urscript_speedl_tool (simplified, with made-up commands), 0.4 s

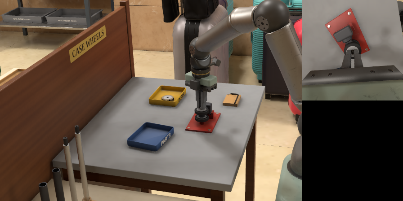R 137 800 1685, 0 100 0, 74 0 -67, 8. Base. Camera 885, -3 42 91, 100 6 0

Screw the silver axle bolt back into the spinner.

speedl(in_tool([0.000, 0.000, 0.000, -0.01, 0.00, 1.94]), a=5)
rq_move(255)
set_base([0.000, 0.000, 0.000])
